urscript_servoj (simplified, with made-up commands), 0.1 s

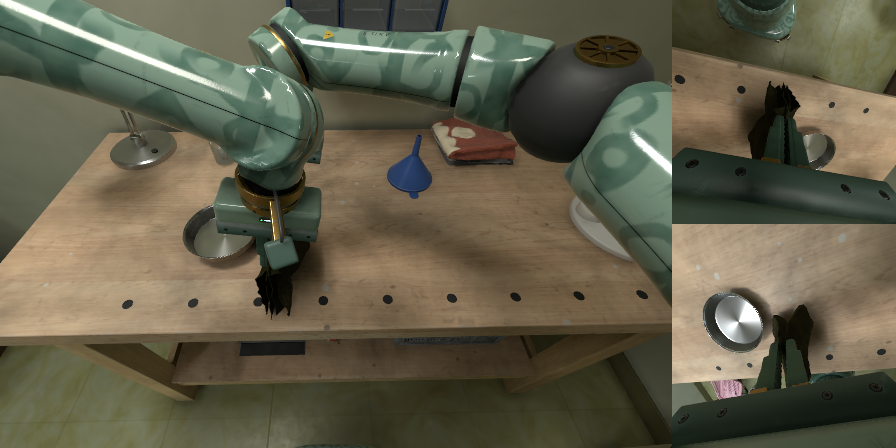R joints 102 -3 -97 63 -105 92 38, 510 92 1047, 0 17 -99, 1 -99 -17, 8. L joints 123 19 -115 118 134 -90 117, 364 92 1048, 0 18 -98, -2 98 18, 3. Torso joints 359. Base. Head 0 50. Camera 136 0 1391, 64 0 -77, 0 -100 0
right: servoj([1.7826, -0.0583, -1.6979, 1.1074, -1.8253, 1.6057, 0.6574])
right: rq_move(236)
left: servoj([2.1467, 0.3380, -2.0108, 2.0606, 2.3312, -1.5714, 2.0383])
left: rq_move(248)
set_torso([0.359])
set_base([0.000, 0.000, 0.0000])
set_head([0.0007, 0.8729])

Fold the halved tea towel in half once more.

right: servoj([1.7217, 0.0523, -1.6278, 1.2242, -1.8175, 1.4943, 0.7069])
right: rq_move(239)
left: servoj([2.1618, 0.2138, -2.0445, 1.9902, 2.4123, -1.6576, 2.0905])
left: rq_move(255)
set_base([0.000, 0.000, 0.0001])
